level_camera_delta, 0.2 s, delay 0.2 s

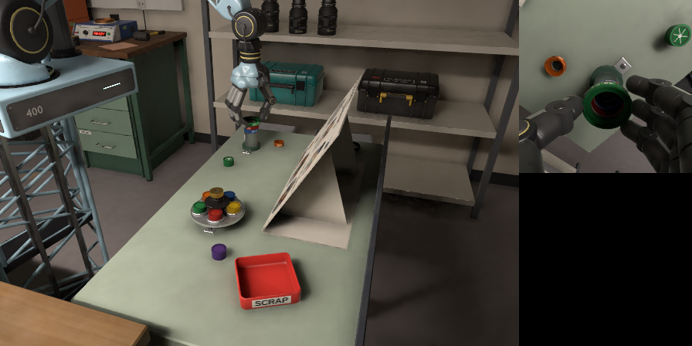R -28 449 1159, 0 100 -1, -92 -1 -39, 54, tips 0 -37 176, 30 31 177, 0 40 178, -30 31 177. Camera 553, 0 49 87, 100 1 0

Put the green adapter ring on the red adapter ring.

R500500499500518500485t500508498i500498500m500489498r500498500
